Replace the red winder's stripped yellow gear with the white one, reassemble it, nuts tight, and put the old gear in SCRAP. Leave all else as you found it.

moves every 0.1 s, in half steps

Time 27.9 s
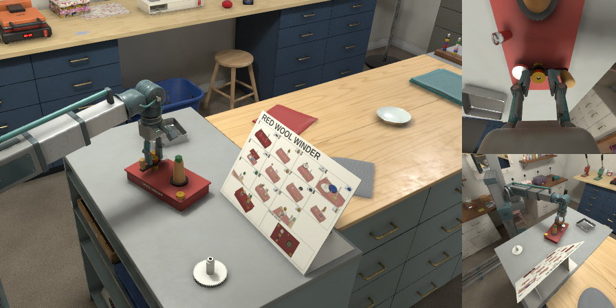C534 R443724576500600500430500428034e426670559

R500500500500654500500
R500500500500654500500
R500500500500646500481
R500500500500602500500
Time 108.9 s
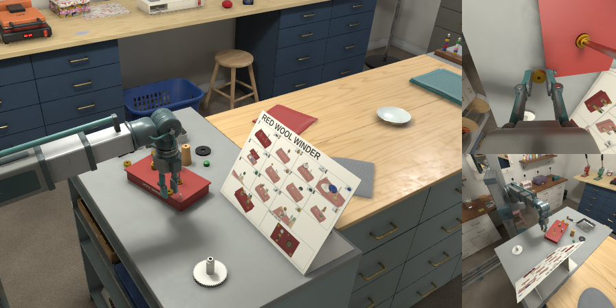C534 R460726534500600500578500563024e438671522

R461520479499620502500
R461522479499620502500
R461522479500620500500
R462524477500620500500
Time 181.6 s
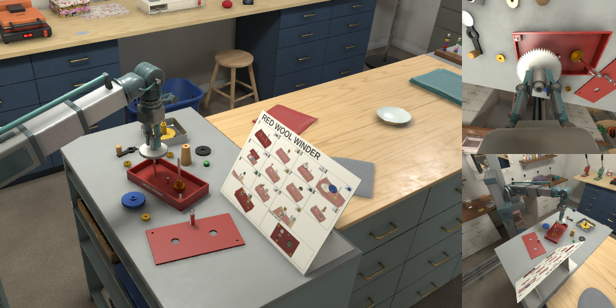C534 R444710576500600500579500439021e426658559

hold
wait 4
R500506500
R500512500
R500524500
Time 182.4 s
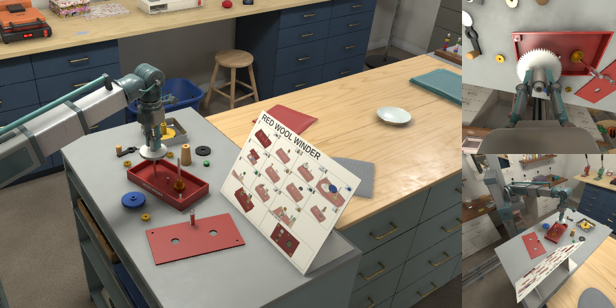C534 R444711576500600500579500439021e426659559

R500532500
R501536498
R501534498
R500528500
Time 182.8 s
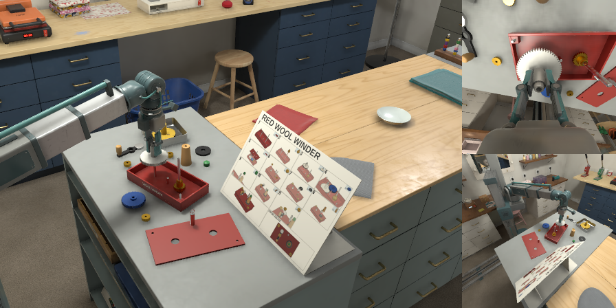C534 R444717576500600500579500439021e426663559

R500522500
R500514500
R500510500
R500508500
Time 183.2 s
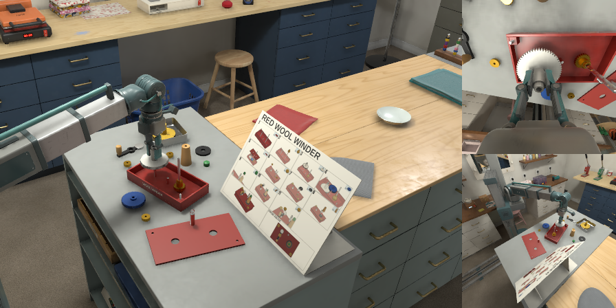C534 R444720576500600500579500439021e426666559

R500506500
R500506500
hold
hold
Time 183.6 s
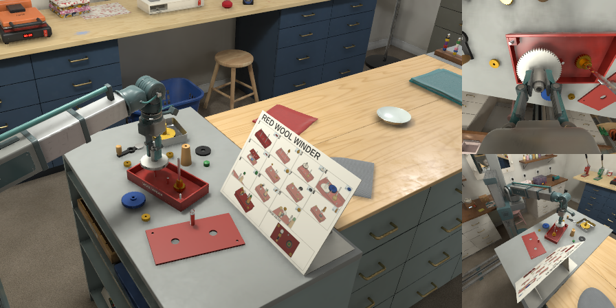C534 R444721576500600500579500439021e426667559

hold
hold
R500508500
R500516500
R500532500
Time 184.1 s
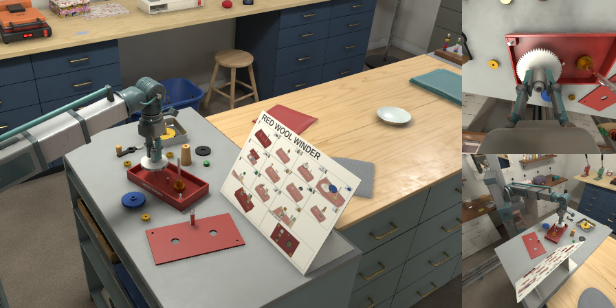C534 R444722576500600500579500439021e426668559

R500546500
R500556500
R500556500
R500546500
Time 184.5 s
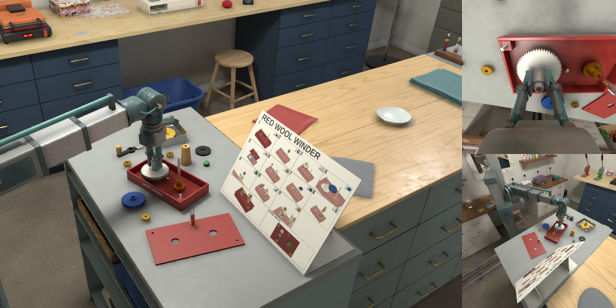C534 R444731576500600500579500439021e426675559

R500534500
R500522500
R498514499
hold
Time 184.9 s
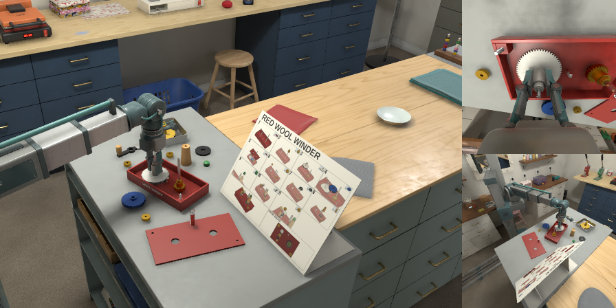C534 R444735576500600500579500439021e426679559

hold
hold
R500502500500500500513
hold
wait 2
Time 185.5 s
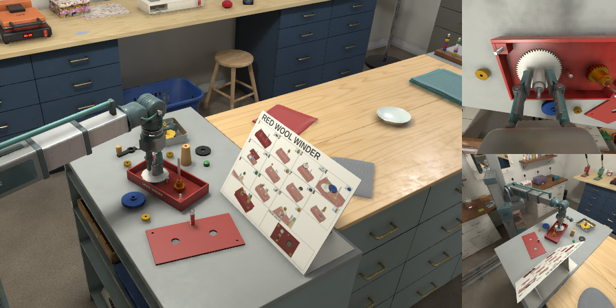C534 R444735576500600500579500439034e426680559

hold
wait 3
R500482500
R500462500
R500436500
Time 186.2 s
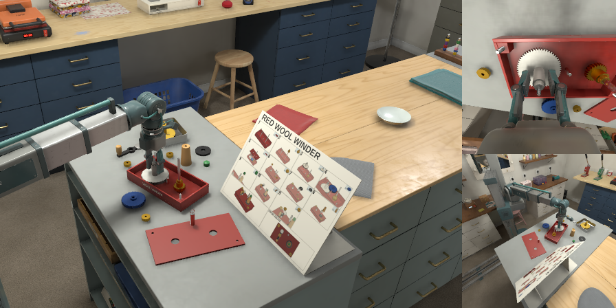C534 R444733576500600500579500439034e426677559

R498420496500500500497
R494424481
R485442459500502500500
R473474431500504500500
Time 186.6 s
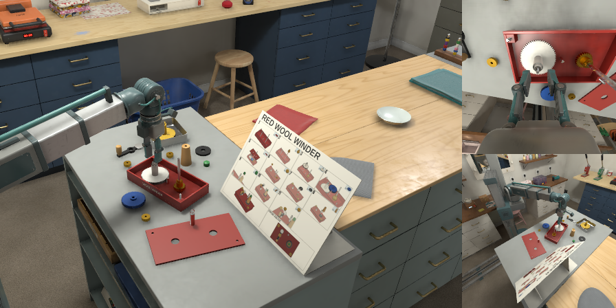C534 R443721573500600500579500439031e425667556

R463504411500506500500
R459528396500508500500
R459544391500508500500
R461550397500508500500
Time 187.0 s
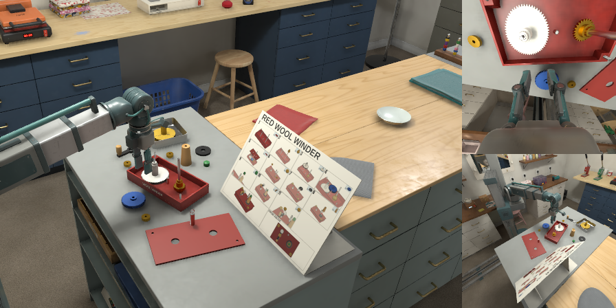C534 R437723557500600500577500436031e418670541

R465552412
R474546437
R483536458498502499500
R492526477
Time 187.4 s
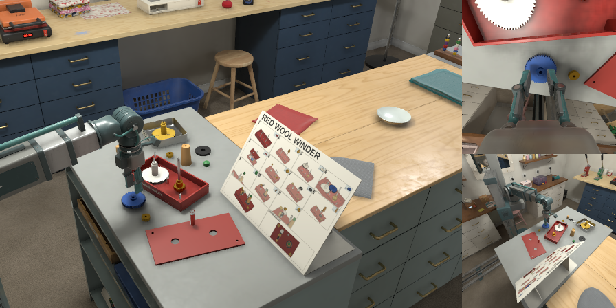C534 R432731545500600501575500434031e412676529

R495518486
hold
hold
R500502500
